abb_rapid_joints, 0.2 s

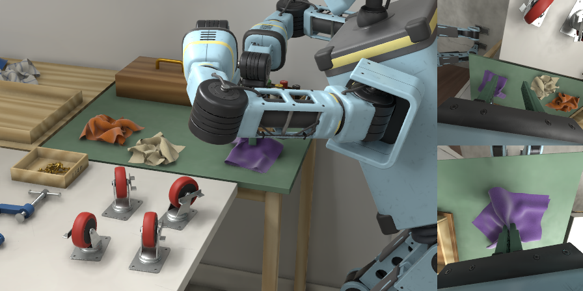R joints 117 19 -99 113 89 -81 79, 392 -24 907, 0 0 -100, -27 96 0, 3. L joints 128 50 -86 120 106 -88 -12, 420 172 1054, 3 -17 -99, 99 11 1, 50. Torso joints 421. Base. Camera -161 1634 1748, 33 -84 -44, -93 -37 1
T_ROB_R: MoveAbsJ [117.2,18.6,-98.9,112.9,88.6,-81.5,78.8], vmax, fine, tool0;
T_ROB_R: g_MoveTo 2.8;
T_ROB_L: MoveAbsJ [128.3,49.5,-86.0,119.8,106.1,-88.1,-12.3], vmax, fine, tool0;
T_ROB_L: g_MoveTo 50.0;
Set_torso [420.7];
Set_base [0.0,0.0,0.0];

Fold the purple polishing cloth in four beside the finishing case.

T_ROB_R: MoveAbsJ [119.2,19.4,-96.6,113.4,91.5,-83.4,79.0], vmax, fine, tool0;
T_ROB_R: g_MoveTo 0.0;
